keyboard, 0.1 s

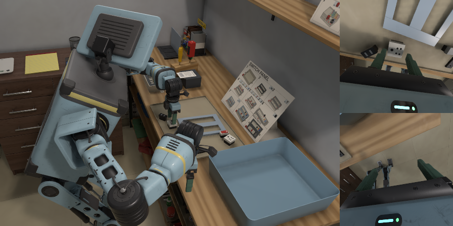R 90 833 752, 0 100 0, 13 0 -99, 110. L 47 965 1275, 0 100 0, 34 0 -94, 54. Base. Camera 1027, 2 59 81, 100 -4 0

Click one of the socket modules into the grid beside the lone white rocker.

-
